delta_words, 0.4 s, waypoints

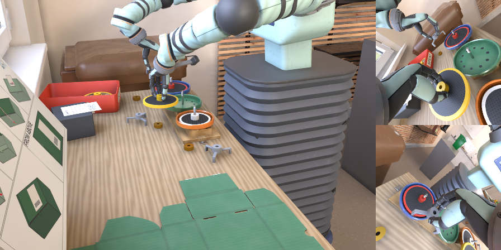R -129 390 1336, -2 100 0, 98 2 22, 18, tips 12 23 104, 21 54 105, 5 53 105. L -93 420 1123, 0 100 0, 57 0 -82, 18, tips 13 -24 104, 21 -55 106, 5 -54 105. Base. Camera 529, -1 42 91, 100 2 0

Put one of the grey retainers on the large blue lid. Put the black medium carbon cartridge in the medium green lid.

R right 51 up 1 away 47 ccw 2 tipright 1 close 15t503522493i498490497m500492496 L right 46 up 24 away 73 ccw 1 close 14t502479493i498511496m500509496 B500500500
